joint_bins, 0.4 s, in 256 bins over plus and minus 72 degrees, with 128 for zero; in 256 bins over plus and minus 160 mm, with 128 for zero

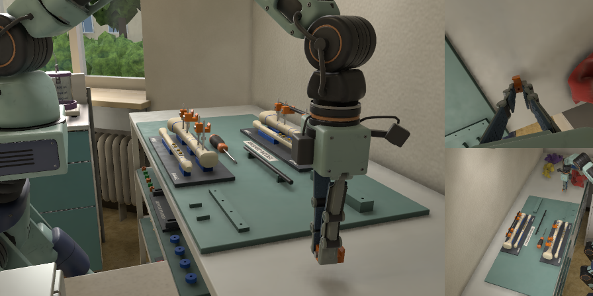R joints 24 53 -33 82 32 54 -53, 442 -412 54, 0 0 -100, -22 -97 0, 17. Torso joints 348. Base. Camera 131 -843 357, 32 90 -29, 94 -34 0

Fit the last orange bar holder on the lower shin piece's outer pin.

108 106 123 155 124 123 132 17 127 128 128 128
